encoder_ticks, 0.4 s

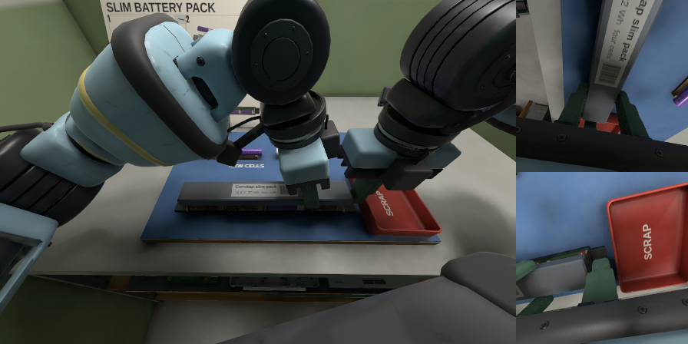R joints 149 57 -88 136 -67 96 -86, 361 -219 57, 1 -1 -100, -23 -97 0, 0. L joints 124 -2 -66 99 92 -94 -2, 383 -137 69, -8 -33 -94, 97 -23 -1, 39. Torso joints 247. Base. Head -13 49. Camera 238 -17 304, 64 -14 -75, -22 -98 0
3744,2694,1049,3596,1287,3137,1068,0,3461,2026,1292,3173,3100,979,2020,39,247,0,0,2048,1905,2603

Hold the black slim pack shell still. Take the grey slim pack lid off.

3776,2682,1056,3574,1322,3151,1180,29,3505,2109,1358,3149,3180,912,1937,26,247,0,0,2048,1905,2602
